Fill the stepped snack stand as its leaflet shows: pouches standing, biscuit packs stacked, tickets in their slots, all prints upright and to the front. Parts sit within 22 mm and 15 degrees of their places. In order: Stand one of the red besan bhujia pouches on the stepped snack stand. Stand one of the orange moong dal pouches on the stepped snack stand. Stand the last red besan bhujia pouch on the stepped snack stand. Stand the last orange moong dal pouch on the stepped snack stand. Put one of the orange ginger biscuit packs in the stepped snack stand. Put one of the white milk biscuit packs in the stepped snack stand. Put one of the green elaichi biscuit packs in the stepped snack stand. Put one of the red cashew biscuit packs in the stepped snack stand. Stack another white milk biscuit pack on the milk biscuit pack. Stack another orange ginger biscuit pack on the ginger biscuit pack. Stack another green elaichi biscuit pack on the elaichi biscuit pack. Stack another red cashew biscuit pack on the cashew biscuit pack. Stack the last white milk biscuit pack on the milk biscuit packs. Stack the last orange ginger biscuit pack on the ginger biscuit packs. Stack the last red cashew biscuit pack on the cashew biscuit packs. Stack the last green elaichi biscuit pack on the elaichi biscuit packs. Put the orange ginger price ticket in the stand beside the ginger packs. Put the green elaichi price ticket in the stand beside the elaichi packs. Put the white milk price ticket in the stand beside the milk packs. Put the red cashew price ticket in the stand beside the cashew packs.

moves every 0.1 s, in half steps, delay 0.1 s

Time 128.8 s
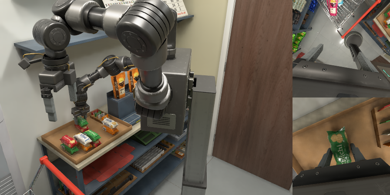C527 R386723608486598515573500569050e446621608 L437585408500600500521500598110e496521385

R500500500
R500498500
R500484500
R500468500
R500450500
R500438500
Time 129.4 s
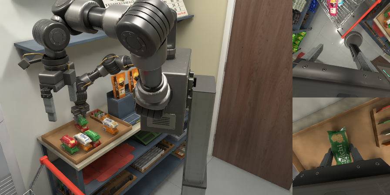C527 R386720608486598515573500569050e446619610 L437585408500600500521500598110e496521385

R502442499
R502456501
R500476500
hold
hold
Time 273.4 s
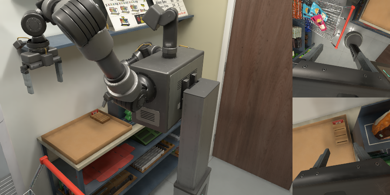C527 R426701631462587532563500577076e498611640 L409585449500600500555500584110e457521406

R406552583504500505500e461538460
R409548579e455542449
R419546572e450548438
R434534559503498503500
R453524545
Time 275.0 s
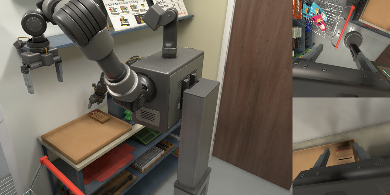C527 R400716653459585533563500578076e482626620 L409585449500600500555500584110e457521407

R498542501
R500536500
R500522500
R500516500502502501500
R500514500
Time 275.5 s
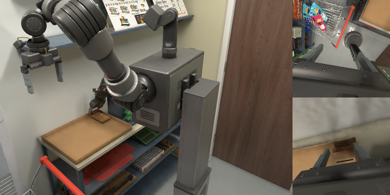C527 R400726653459585534564500577076e478638604 L409585449500600500555500584110e457521407

R500510500500500500500e502520479 Le500500500
R499504502
hold
R501504498499500498460
hold
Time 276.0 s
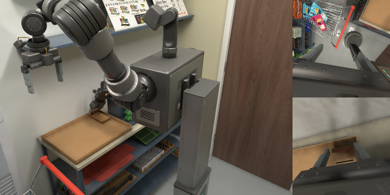C527 R400728653459585534564500577076e478641602 L409585449500600500555500584110e457521407

hold
hold
hold
hold
R501500502
R503496503e501486516
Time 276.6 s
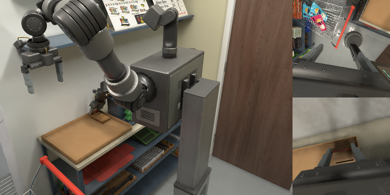C527 R400728653459585534564500577059e478641601 L409585449500600500555500584110e457521407

R502488501e500468535
R501482498e508466548
R499472498e516472552
R498462501e520472552
R498460501e516470547
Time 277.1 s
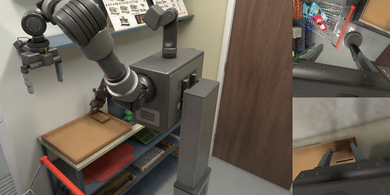C527 R400725653460585534564500577059e479635610 L409585449500600500555500584110e457521407

R499476498
R500490500
hold
hold
hold
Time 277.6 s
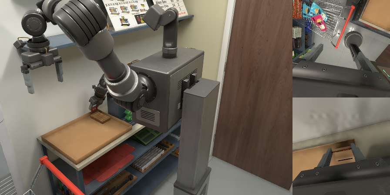C527 R400719653460585534564500577059e482631617 L409585449500600500555500584110e457521407

hold
R517492487
R533480471
R553464459
R568456448502500499500
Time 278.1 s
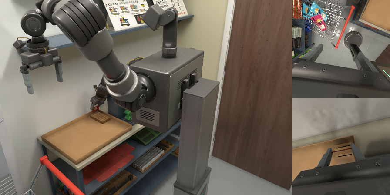C527 R404717649459585534564500577059e486629624 L409585449500600500555500584110e457521407

R581448436501500498500
R588442426501500498500
R596438423e539466540
R601436426503500495500
R609438444e522460525
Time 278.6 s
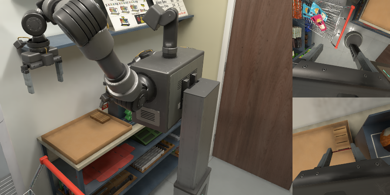C527 R426702632460584536564498577059e501620640 L409585449500600500555500584110e457521407

R617440471503500497500e521430527
R624454509503500495500e533408534
R625470546503502495500e566424547
R621486570503502495500e604458554
R621494583503502495500e636484557
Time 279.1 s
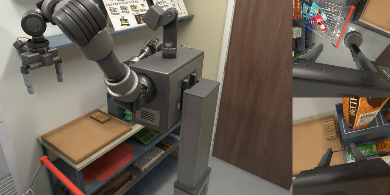C527 R460690634462584538564494577059e517602653 L409585449500600500555500584110e457521407

R617498584503500495500e661508548
R615498585e680510536
R615500585503500497500
R611498584
R613502583504500499500
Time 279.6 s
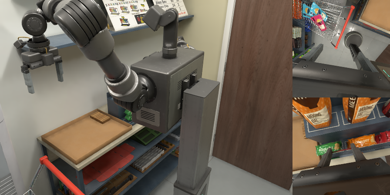C527 R487690653465585540564490576059e552603660 L409585449500600500555500584110e457522407

R610508582
R608524580504500499500
R603544578
R597566573503500497500
R590582569
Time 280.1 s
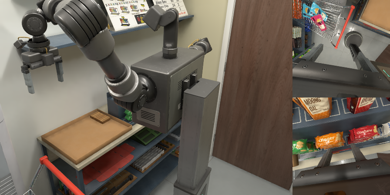C527 R515696675466584542564488576059e591604653 L410585449500600500555500584110e457521407

R576586559
R567584551502500499500e494512502
R548572536
R529558521
R515548508
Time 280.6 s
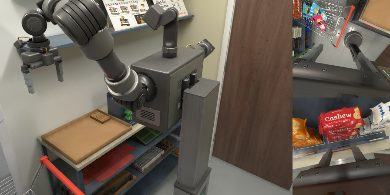C527 R533718688467584543564486576059e593608651 L410585449500600500555500584110e456521406

R509540503
R505530503
R502518501
R500508500
R500502500
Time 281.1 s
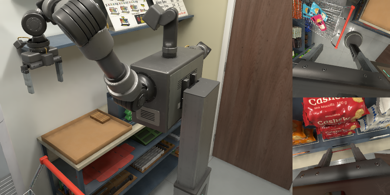C527 R534724689467584543564486576059e590611652 L409585449500600500555500584110e457521406

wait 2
R500500500
hold
R490504507500498500500
R476508518
R474510518
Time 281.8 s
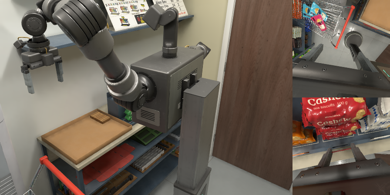C527 R533725690467584543563486576059e589612653 L410585449500600500555500584110e457521406

R484508511
R495506504
R498504501
R497502503
R497500503
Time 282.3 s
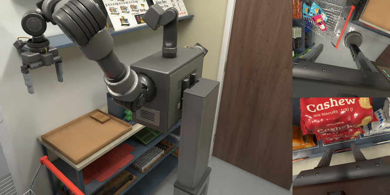C527 R530727692467584543563486576059e585614654 L409585449500600500555500584110e457521406

R496500501
R498500499
R496502495
R498502494
R498502494497500503500
